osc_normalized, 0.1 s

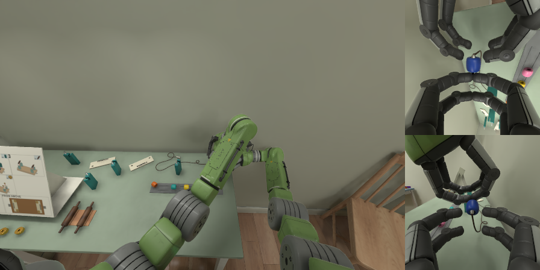R 611 -73 102, -1 100 -4, 100 1 0, 31, tips 18 -24 131, 18 23 131, -18 24 131, -18 -24 131. L 614 -29 134, 38 36 -85, -93 16 -34, 0, tips 18 7 130, 18 -7 130, -18 -6 130, -18 6 130. Base. Camera 119 1 663, 76 2 -66, 3 -100 0

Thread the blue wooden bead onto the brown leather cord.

[0.000, 0.000, 0.000, 0.000, 0.000, 0.000, 0.51, 0.000, 0.000, 0.000, 0.000, 0.000, 0.000, 0.000, 0.000, 0.000, 0.000, 0.000, 0.000, 0.000, -0.007, 0.019, 0.103, -0.007, -0.001, 1.00, 0.000, 0.000, 0.000, 0.000, 0.000, 0.000, 0.000, 0.000, 0.000, 0.000, 0.000, 0.000, 0.000, 0.000, 0.000]
